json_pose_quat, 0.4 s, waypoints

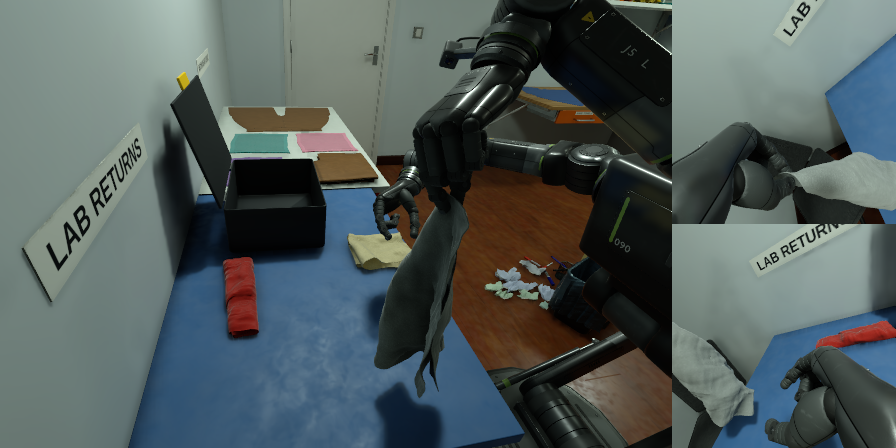R 552 -138 190, 1 89 -45, 100 -1 0, 25, tips 15 20 125, 15 74 125, 6 44 74, -10 41 66, -22 39 59. L 613 103 400, -9 33 -94, -96 -27 0, 0, tips 14 -42 124, 17 -54 125, 6 -45 63, -10 -43 56, -22 -41 51. Base. Camera 812 411 577, -19 -82 -53, -98 19 5
{"right": {"position": [0.552, -0.138, 0.190], "rotation": [0.369, -0.604, -0.600, -0.373], "gripper": 0.025, "thumb": [0.015, 0.020, 0.125], "index": [0.015, 0.074, 0.125], "middle": [0.006, 0.044, 0.074], "ring": [-0.010, 0.041, 0.066], "little": [-0.022, 0.039, 0.059]}, "left": {"position": [0.613, 0.103, 0.400], "rotation": [0.103, -0.784, 0.597, 0.139], "gripper": 0.000, "thumb": [0.014, -0.042, 0.124], "index": [0.017, -0.054, 0.125], "middle": [0.006, -0.045, 0.063], "ring": [-0.010, -0.043, 0.056], "little": [-0.022, -0.041, 0.051]}, "base": [0.000, 0.000, 0.000]}

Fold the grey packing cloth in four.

{"right": {"position": [0.530, -0.132, 0.191], "rotation": [0.377, -0.601, -0.595, -0.378], "middle": [0.006, 0.044, 0.073], "little": [-0.021, 0.039, 0.059]}, "left": {"position": [0.598, 0.105, 0.394], "rotation": [0.160, -0.775, 0.570, 0.221], "thumb": [0.017, -0.057, 0.118], "index": [0.020, -0.039, 0.119], "little": [-0.021, -0.041, 0.051]}}
